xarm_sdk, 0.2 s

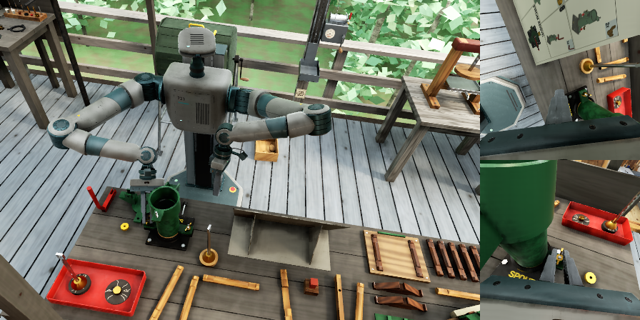R 641 -69 92, 71 16 -69, 23 -97 1, 16. L 509 182 171, 34 -5 -94, 93 -13 34, 0. Base. Camera 1307 310 1206, -69 -4 -72, -14 99 8
right.set_servo_cartesian([640.5, -68.8, 92.0, 179.1, -46.3, 13.9])
right.set_gripper_position(108)
left.set_servo_cartesian([509.3, 181.9, 171.4, 159.8, 0.2, 82.1])
left.set_gripper_position(0)
base.move(0.0, 0.0, 0.0)

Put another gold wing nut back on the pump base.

right.set_servo_cartesian([640.8, -67.9, 92.0, 179.1, -46.2, 13.9])
right.set_gripper_position(214)
left.set_servo_cartesian([509.1, 182.2, 171.5, 159.8, 0.2, 82.1])
base.move(-0.1, 0.1, 0.0)
